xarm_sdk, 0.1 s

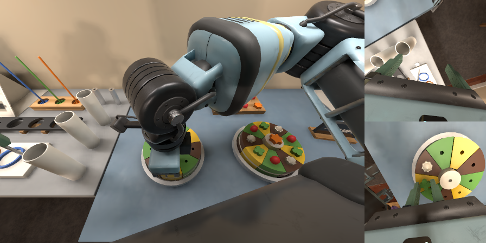R 336 -26 78, 0 0 -100, 97 -26 0, 27. L 380 308 194, -1 0 -100, -58 81 0, 110. Base. Head -16 50. Camera 214 -21 380, 62 -18 -77, -28 -96 0
right.set_servo_cartesian([335.8, -26.2, 78.4, -179.7, -0.1, 75.1])
right.set_gripper_position(207)
left.set_servo_cartesian([379.6, 308.4, 194.2, 180.0, -0.5, -144.4])
left.set_gripper_position(850)
base.move(0.0, 0.0, 0.0)
head.move(-16.1, 49.9)

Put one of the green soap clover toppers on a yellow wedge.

right.set_servo_cartesian([335.8, -26.2, 72.8, -179.7, -0.2, 75.1])
right.set_gripper_position(169)
left.set_servo_cartesian([379.6, 308.7, 194.1, 180.0, -0.5, -144.4])
